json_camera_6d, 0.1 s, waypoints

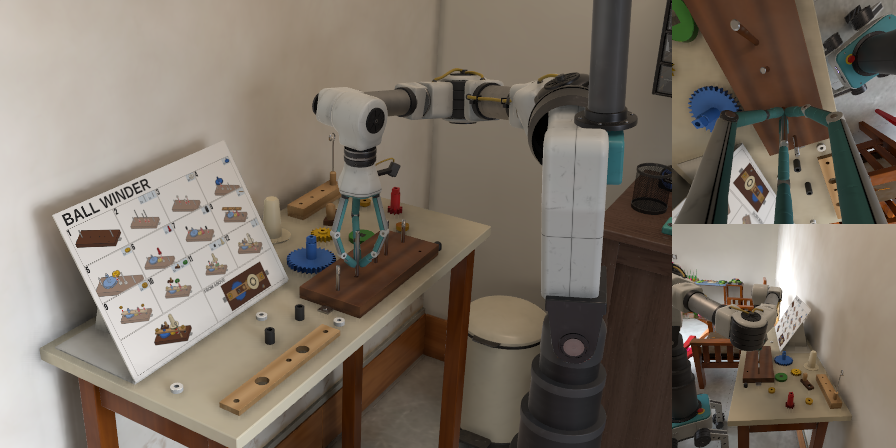R 43 70 1748, -1 90 43, 10 42 -90, 4, tips 0 -7 199, 6 4 199, -10 5 199. Base. Camera 869, 1 -90 -43
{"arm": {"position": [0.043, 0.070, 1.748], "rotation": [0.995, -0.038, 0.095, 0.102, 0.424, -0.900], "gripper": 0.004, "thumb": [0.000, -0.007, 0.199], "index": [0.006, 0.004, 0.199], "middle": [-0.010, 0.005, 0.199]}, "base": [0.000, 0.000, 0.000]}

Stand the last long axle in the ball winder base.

{"arm": {"position": [0.043, 0.075, 1.751], "rotation": [0.994, -0.045, 0.104, 0.113, 0.427, -0.897], "gripper": 0.000, "thumb": [0.000, -0.005, 0.198], "index": [0.001, 0.002, 0.197], "middle": [-0.005, 0.003, 0.197]}, "base": [0.000, 0.000, 0.000]}
